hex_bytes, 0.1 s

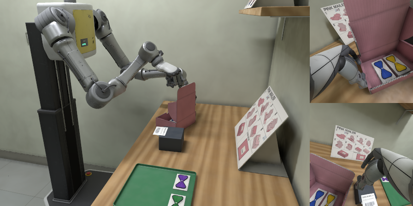R 107 358 1196, 25 96 10, 76 -13 -63, 15, tips 16 28 123, 18 72 123, 7 47 80, -11 43 72. L 185 562 1405, -22 94 -28, -78 0 63, 18, tips 16 -26 119, 18 -73 120, 7 -47 78, -11 -43 70. Base. Camera 1430, 0 35 94, 100 1 0

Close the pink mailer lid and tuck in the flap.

8E481481A7D87307E8DA3800800800800800800800800800800800800800800800800800800C65800800800800800800800800800800800800800800800
